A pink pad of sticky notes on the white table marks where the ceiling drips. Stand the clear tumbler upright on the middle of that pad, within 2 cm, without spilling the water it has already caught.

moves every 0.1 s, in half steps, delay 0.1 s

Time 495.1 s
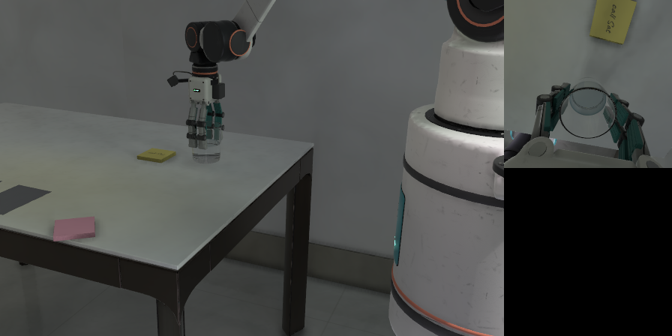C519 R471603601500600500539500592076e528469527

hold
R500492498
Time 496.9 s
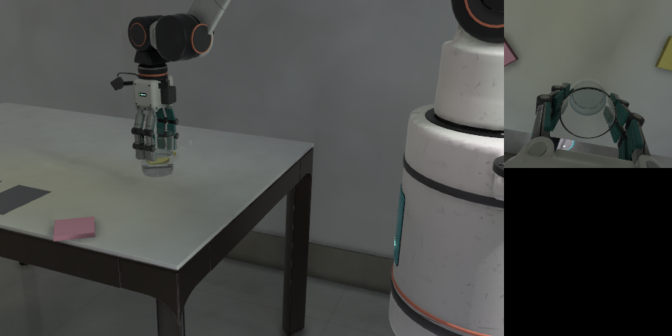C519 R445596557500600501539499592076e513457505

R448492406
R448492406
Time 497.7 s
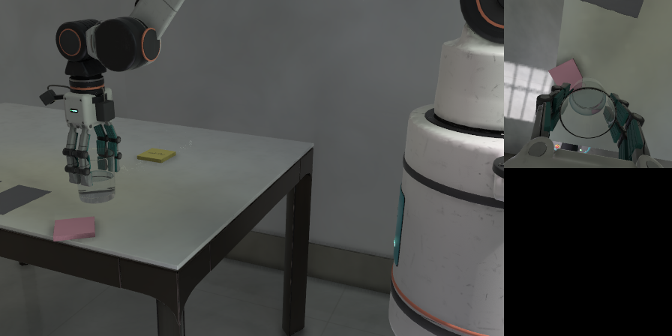C519 R421595516501600501539499592076e501457484

R476528457
R488534474
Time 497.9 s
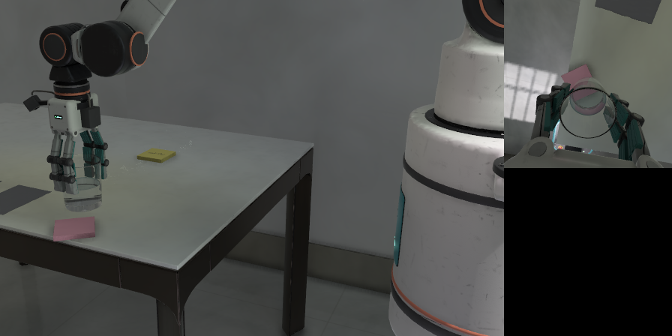C519 R417597509501600501539499592076e499459480

R495532488
R499520498
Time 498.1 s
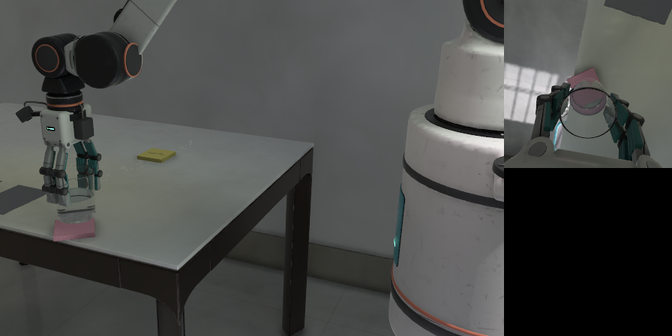C519 R415601506500600500539499592076e497462479

R502510500
R502502500
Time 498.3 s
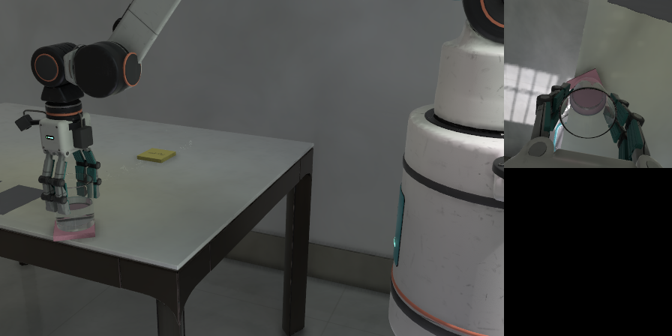C519 R415605506500600500539500592076e496465479

hold
R502498500
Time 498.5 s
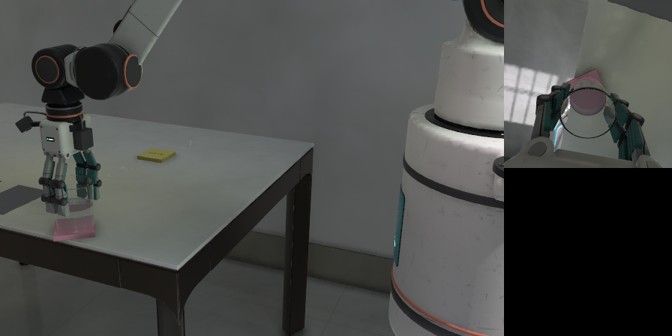C519 R415605506500600500539500592076e495465479

hold
R502494500
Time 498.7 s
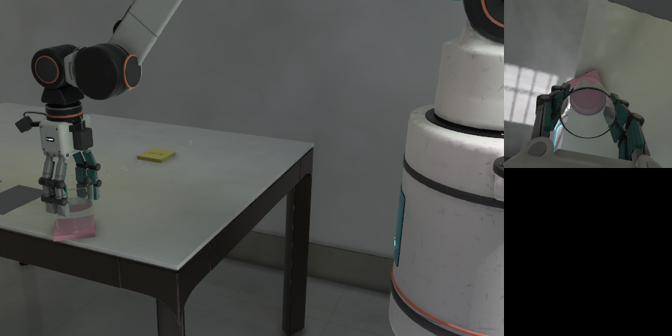C519 R415605506500600500539500592076e495465479

hold
hold
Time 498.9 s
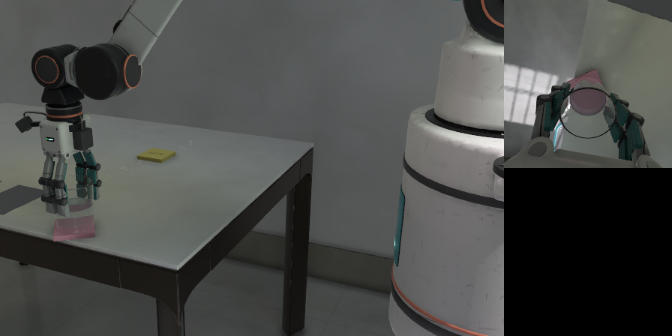C519 R415605506500600500539500592076e495465479

hold
R502498500500500500540
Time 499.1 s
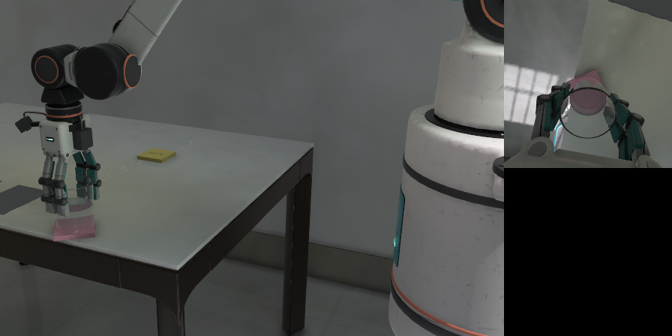C519 R415605506500600500539500592076e495465479

R502498500500500500540
R502498500500500500540
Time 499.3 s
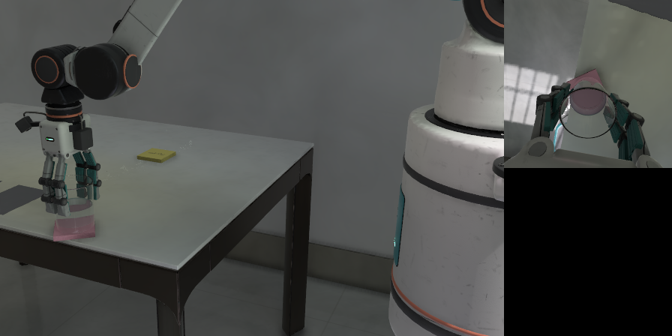C519 R415605506500600500539500592076e495465479

R502498500500500500535
R502496500
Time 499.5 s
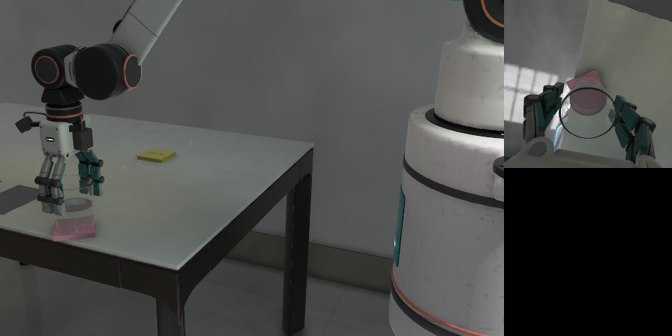C519 R415605506500600500539500592106e495465479

hold
hold
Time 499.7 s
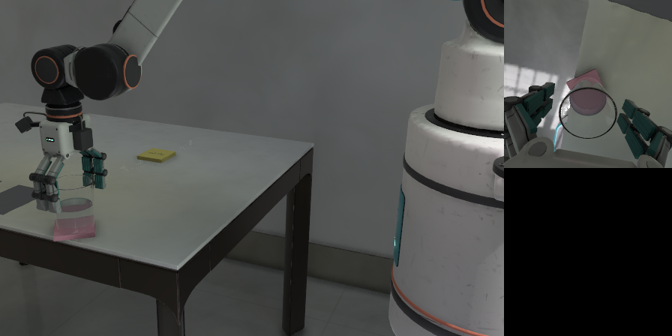C519 R415605506500600500539500592120e495465479

R502486500
R502472500
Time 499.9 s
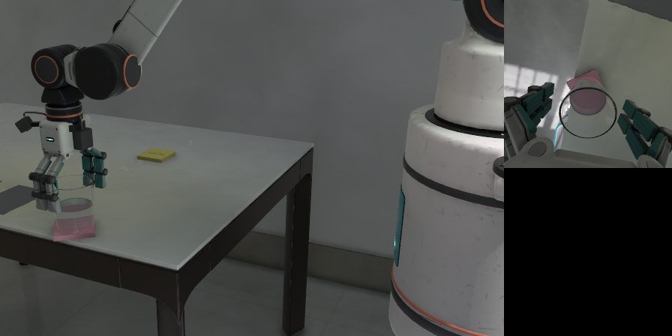C519 R415605506500600500539500592120e495465479

R502444500
R502418500
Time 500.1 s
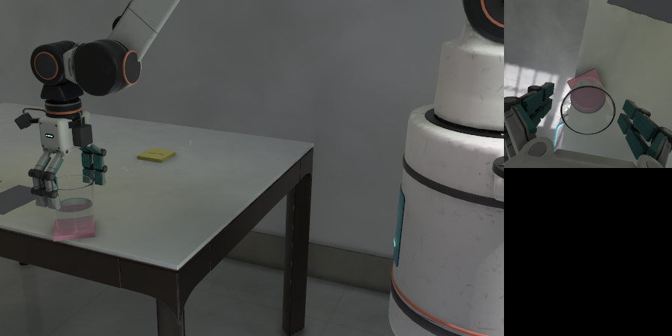C519 R415602506500600500539500592120e496463479

R511404499
R520400495
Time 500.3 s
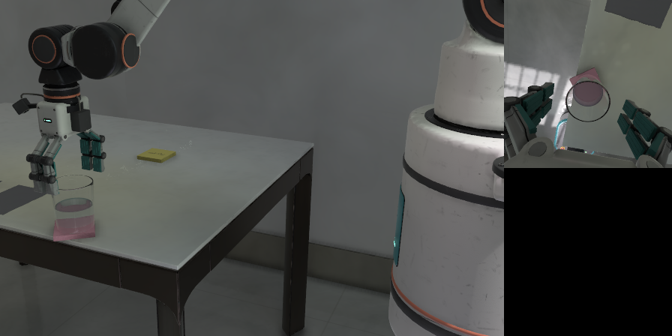C519 R414596506500600500539500592120e499457478

R535408490
R551424484
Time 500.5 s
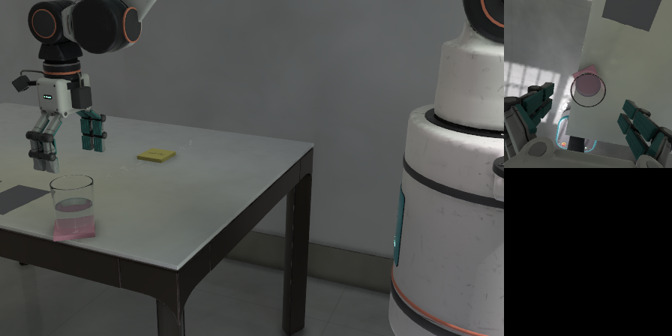C519 R416583505500600500539500592120e504449477

R549446486
R538468489
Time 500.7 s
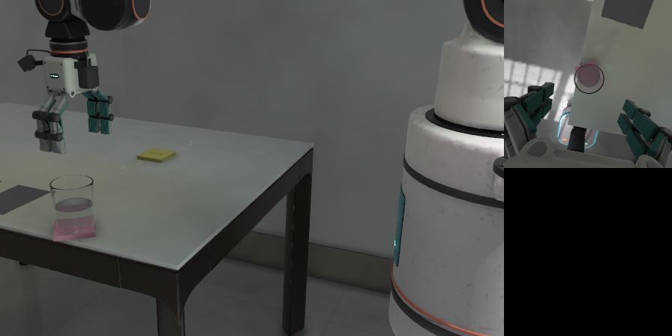C519 R422575503500600500539500592120e509441475

R520486495
hold
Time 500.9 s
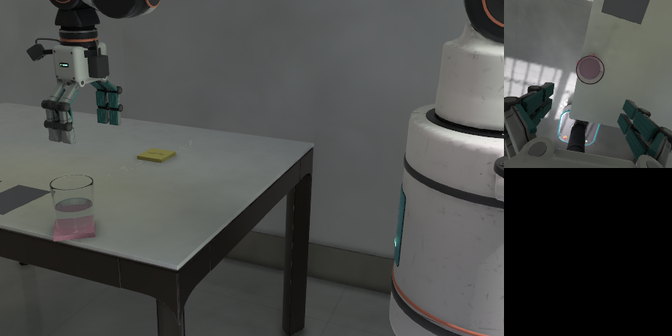C519 R426571502500600500539500592120e513436474

R502496500
hold
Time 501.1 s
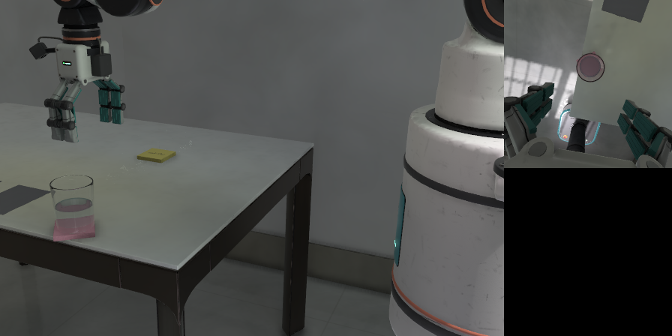C519 R426571502500600500539500592120e513436474

hold
hold
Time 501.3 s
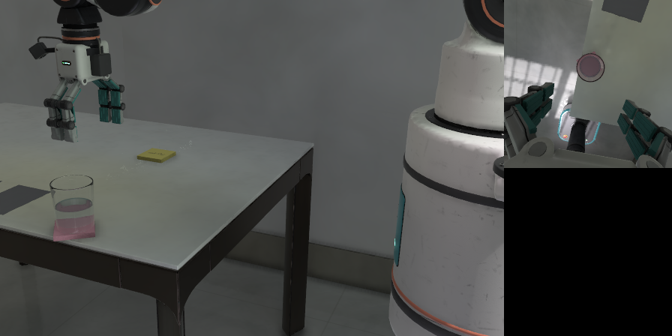C519 R426570502500600500539500592120e513436474

R504498501
R503496503
R503496503
hold
